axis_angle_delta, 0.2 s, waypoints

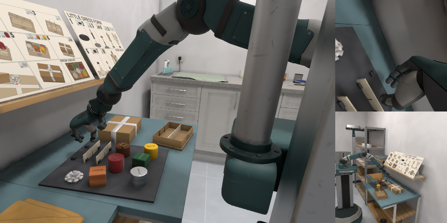R 184 712 92, 37 12 -92, -31 95 0, 26, tips 15 26 124, 21 67 126, 4 67 125. Base. Camera -380 201 439, 90 31 -30, 34 -94 6

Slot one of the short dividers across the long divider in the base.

position: 0.3 -0.1 0.0; rotation: 0.14 0.39 -0.91 0.1; gripper: 2.6; thumb: 0.0 0.0 0.0; index: 0.0 0.1 0.0; middle: 0.0 0.0 0.0
base: 0.0 0.0 0.1
